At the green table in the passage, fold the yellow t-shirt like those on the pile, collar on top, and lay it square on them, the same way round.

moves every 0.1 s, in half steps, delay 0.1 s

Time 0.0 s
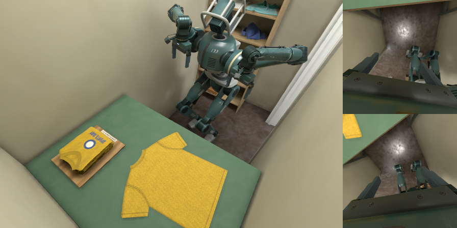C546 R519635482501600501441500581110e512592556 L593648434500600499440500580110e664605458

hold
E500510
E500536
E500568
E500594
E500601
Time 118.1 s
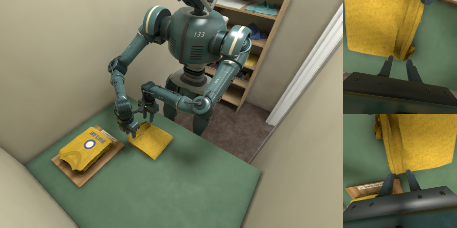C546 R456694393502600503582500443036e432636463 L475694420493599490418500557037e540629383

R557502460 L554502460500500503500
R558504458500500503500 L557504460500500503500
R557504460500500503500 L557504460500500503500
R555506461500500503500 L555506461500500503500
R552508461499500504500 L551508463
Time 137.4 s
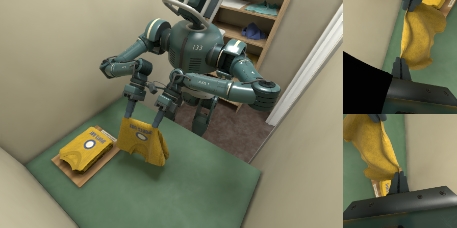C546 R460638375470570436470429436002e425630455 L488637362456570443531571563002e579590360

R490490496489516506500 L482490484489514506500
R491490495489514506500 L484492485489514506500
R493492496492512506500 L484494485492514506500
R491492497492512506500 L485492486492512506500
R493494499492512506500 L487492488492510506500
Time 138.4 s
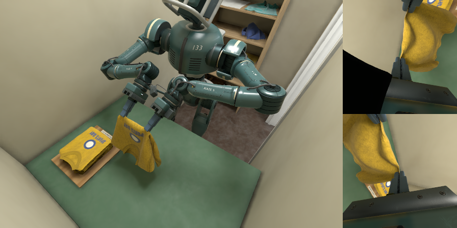C546 R457634374452558434465419453002e427630452 L481634356440557445535581547002e584593360

hold
hold
hold
hold
hold
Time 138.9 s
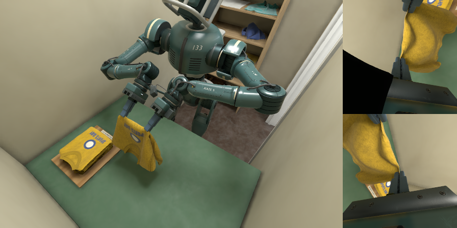C546 R457634374452559434465419453002e427630452 L481634356440558445535581547002e584593360

hold
hold
hold
hold
hold
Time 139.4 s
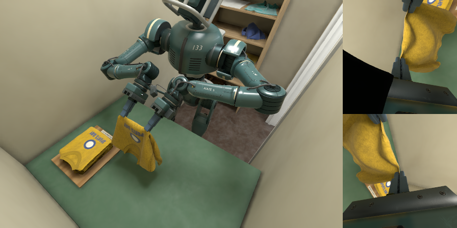C546 R457634374452559434465419453002e427630452 L481634356440558445535581547002e584593360

hold
hold
hold
R500500497 L500500497
R495502487 L497502486500498500500
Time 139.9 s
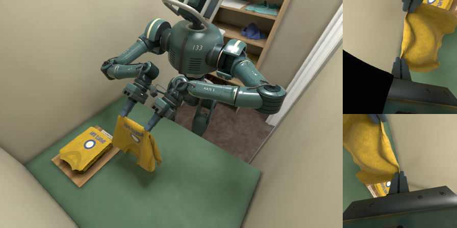C546 R457634374452559434465419453002e427630452 L481634356440558445535581547002e584593360

R492504473 L492504473
R490506464 L489506465
R487506458 L487506458501500499500
R486506454500500500500 L484506452
R484508450 L481508450
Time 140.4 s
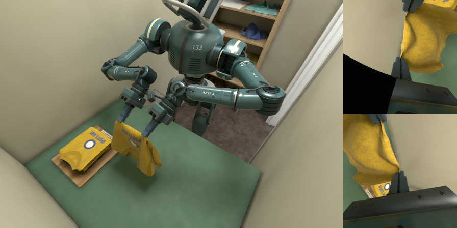C546 R454636366452559435465419453002e428629450 L479636348441558444535581548002e584594360

R481510447 L480510446e493502499
R478510444 L480512443e490502499
R477512443 L478512441500502503500e484506499
R477514443 L477514443
R477514443 L475514441500500500500
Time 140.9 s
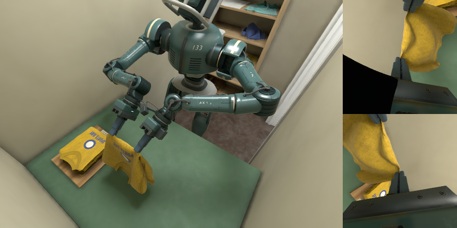C546 R449639351452559435465419452002e432628445 L474639333440558445535581548002e581595359

R478514444 L475514444
R477514448 L477514448
R477514451 L477514451
R479514455 L479514455
R482514461 L480514462
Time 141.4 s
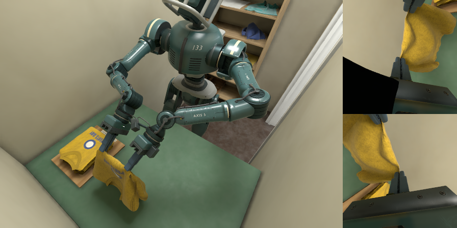C546 R443643336452559435465419452002e438626439 L467643318440559445535580548002e573598359

R485512467 L485512467
R488510472 L485508472
R492504485 L492504485
L498502496
hold
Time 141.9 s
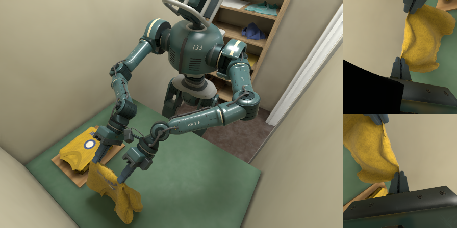C546 R439646328452559435465419452002e443624435 L463646310440559445535580548002e567600360

R499500501
hold
hold
hold
hold
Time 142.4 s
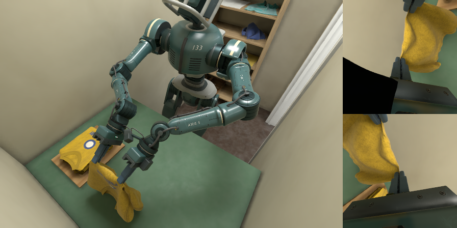C546 R439646328452559434465419453002e443624435 L463646310440559445535581548002e567600360

hold
L497498500e504528498
Re501500499 Le507550498
L501500499499500501500e506554500
Le506552503
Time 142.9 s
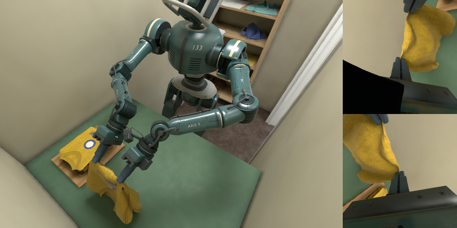C546 R439646328452559435465419453002e443624435 L463646310441559445535580548002e568606360

Le499550504
L497498500e497552509
Le493552510
Le493552513
L500498500e489550515
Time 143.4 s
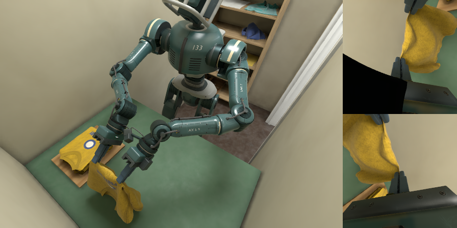C546 R439646328452559435465419453002e443624435 L463646310440558445535581548002e568620361

L500498500e486548517
Le484548520
L500498500499500501500e480548522
Le480544522
Le485530516
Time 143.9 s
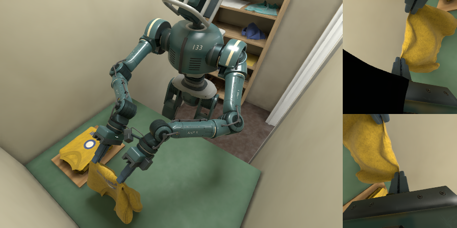C546 R439646328452559435465419453002e443624435 L463646310440558445535581548002e564633366

hold
L499500499
hold
hold
hold
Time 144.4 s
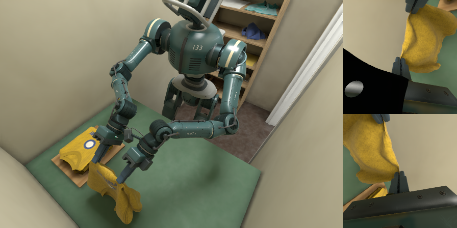C546 R439646328452559435465419453002e443624435 L463646310440558445535581548002e562637368

hold
hold
R501500499e510512498
Re520526496
Re524534498
Re527536498
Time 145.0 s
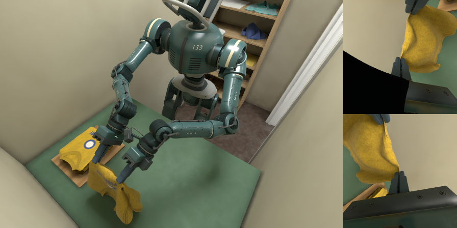C546 R439646328453559435465419452002e445627435 L463646310440558445535581548002e562636368

Re528532496
R499500501e525526496
Re515514498
R500500500500502500500
hold
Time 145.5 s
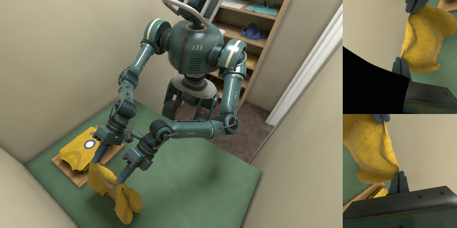C546 R439646328452559435465419452002e451634435 L463646310440558445535581548002e562637368

R500500500
hold
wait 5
R500502500 L501500501
R500510500 L501510501
R500520500 L500522500499500499500
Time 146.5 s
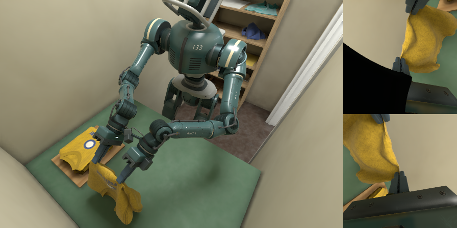C546 R439646328452559435465419453002e452634435 L463646310440558445535581548002e562637368

R501528501 L500530500
R501532501 L501532501
R503534503 L504534504
R504534504499498501500 L504534504
R504536507 L504534507
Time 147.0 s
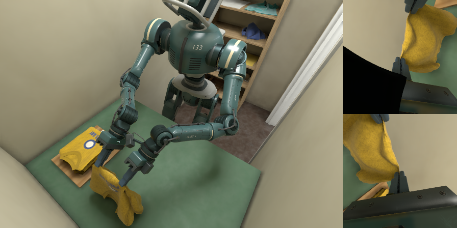C546 R439654328452559435465419453002e452638436 L464654310440558445535581547002e563640370

R503536508 L506534508
R509536514 L510536515
R516536521 L516536521
R522530529 L521530528
R524524533 L524524533
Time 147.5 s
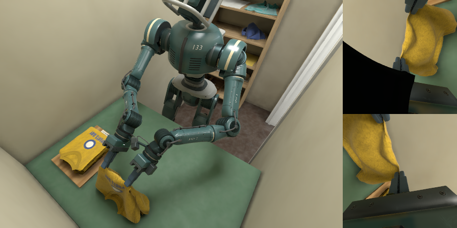C546 R442664332452558434466419453002e452644440 L467664314440558445535581547002e567646372

R525516535 L527516536
R527512536501500499500 L528510534501500499500
R528508537 L528508537
R525506537503500500500 L527506539503500500500
R527506536 L527506536
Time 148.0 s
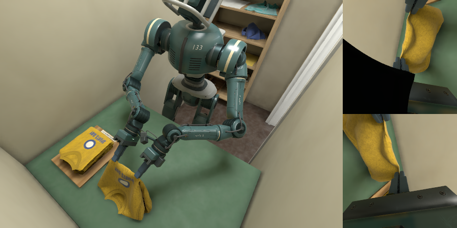C546 R449668342453559435465419452002e451652447 L474668324441559445535580548002e576651375

R525508532501502499500 L524508533501500499500
R521512530501502499500 L524512530
R519512529501500499500 L521512528501500499500
R519512526 L518512525
R518512522501500499500 L515512522501500499500
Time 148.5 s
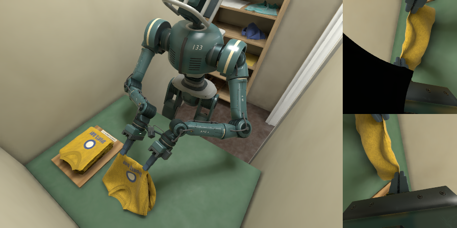C546 R455670351453560436464420451002e452657452 L481670333441560446536580549002e584654377

R513512518 L515512519
R510510515 L512510517501500499500
R507506510 L507506510
hold
hold
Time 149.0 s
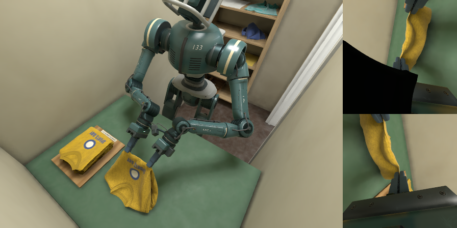C546 R459673355453561436464421451002e452660455 L484672337442561446537579550002e588655379

hold
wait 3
R504506507501500499500 L504506507
R510512512 L509514514
R512518517 L512518517
R513520518501500501500 L513520518
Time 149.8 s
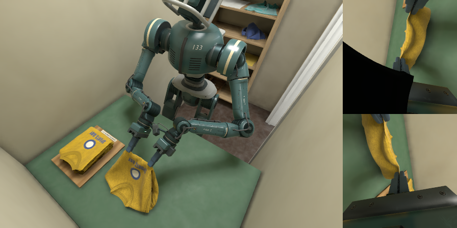C546 R460674357454562436463421450002e453661456 L485674339442561446537579550002e589656380

R516522521503500500500 L516522521503500500500
R518524522 L518526522
R518526525501500499500 L518526522501502499500
R518528525503500497500 L518528525501502499500
R519530526 L519530529503500497500
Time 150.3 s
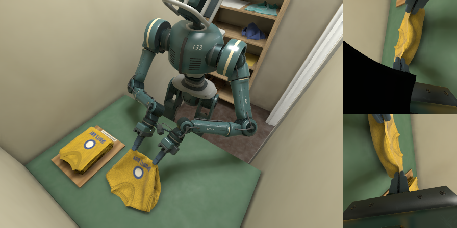C546 R465681363454563437463423449002e454665460 L489681345442562448537578551002e594658383

R521532528503502497500 L521532528
R521534528 L521534528503500497500
R519536526504500498500 L521534528504500498500
R519536529504500498500e499512518 L521536528504500498500
R521534528503500497500e501512517 L519536526503500497500
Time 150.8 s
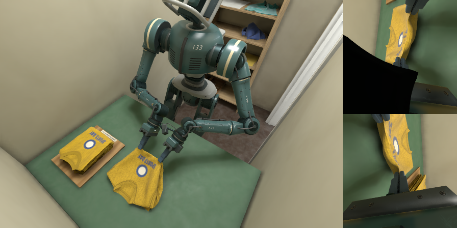C546 R470690370455566440461425447002e456669466 L495690352443565449539575553002e600661388

R521536528504500496500e506512520 L519534526503500497500
R519534526 L519532526504500498500
R519530526504500498500 L519530526504500498500
R519526526504500498500 L521528528503500497500
R519524526 L519524526503500497500
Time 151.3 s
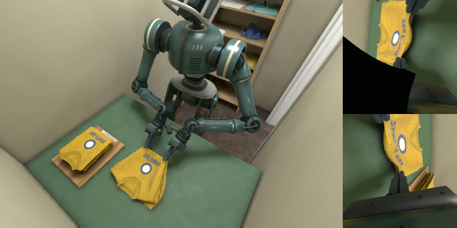C546 R475699378457569442459428444002e457672471 L500699360444567451540573555002e605663393

R519522526501500499500 L518522525503500497500
R518520525503500497500 L516520523
R515518522 L515518522501500499500
R515514519501500499500 L515514519501500499500
R512512517501500499500 L512512517
